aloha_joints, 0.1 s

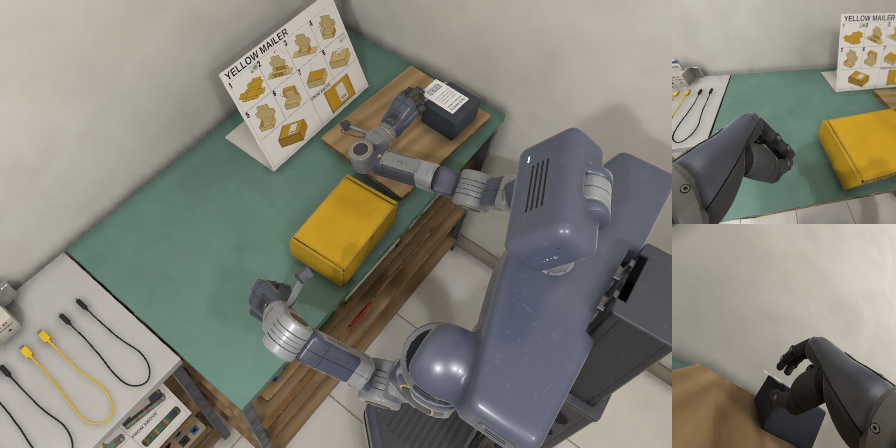R joints 27 43 -50 47 -66 -104 98, 534 -501 879, -9 -89 -46, -4 -45 89, 30, tips 15 24 125, 24 69 126, 6 69 125, -10 40 66, -21 39 60. L joints -7 22 27 121 28 -108 14, 445 166 926, 1 -57 -82, -99 -10 6, 0, tips 14 -39 123, 22 -48 125, 4 -49 124, -12 -51 122, -27 -53 109. Torso joints 520. Base. Camera 47 529 2039, 31 -43 -85, -81 -59 0
[-0.122, 0.381, 0.480, 2.106, 0.485, -1.890, 0.242, 0.00, 0.014, -0.039, 0.123, 0.022, -0.048, 0.125, 0.004, -0.049, 0.124, -0.012, -0.051, 0.122, -0.027, -0.053, 0.109, 0.476, 0.746, -0.866, 0.820, -1.151, -1.821, 1.717, 0.31, 0.015, 0.024, 0.125, 0.024, 0.069, 0.126, 0.006, 0.069, 0.125, -0.010, 0.040, 0.066, -0.021, 0.039, 0.060, 0.520, 0.000, 0.000, 0.000]

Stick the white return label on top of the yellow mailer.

[-0.122, 0.381, 0.479, 2.106, 0.484, -1.890, 0.242, 0.00, 0.015, -0.043, 0.123, 0.022, -0.050, 0.125, 0.004, -0.049, 0.124, -0.012, -0.051, 0.122, -0.028, -0.054, 0.109, 0.495, 0.750, -0.863, 0.802, -1.150, -1.791, 1.733, 0.31, 0.015, 0.024, 0.125, 0.024, 0.069, 0.125, 0.006, 0.070, 0.125, -0.010, 0.041, 0.066, -0.021, 0.039, 0.060, 0.520, 0.000, 0.000, 0.000]
